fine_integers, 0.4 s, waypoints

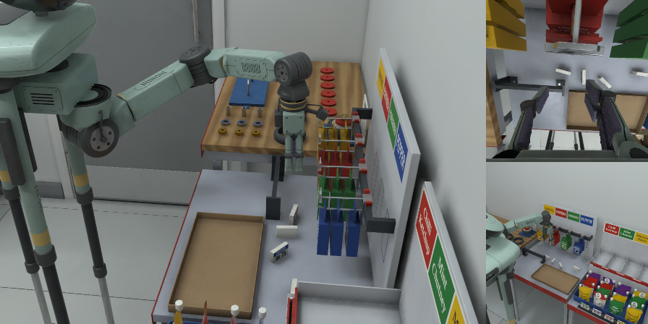R 751 34 210, 5 0 -100, 7 -100 0, 64. Base. Camera 767 -1146 918, -11 85 -52, 99 12 0
75084,3406,20956,-31374,-1117,-855,6385,0,0,0

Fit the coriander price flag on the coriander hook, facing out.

74343,-3003,17194,-31417,-1710,-49,2967,-20,-7,1
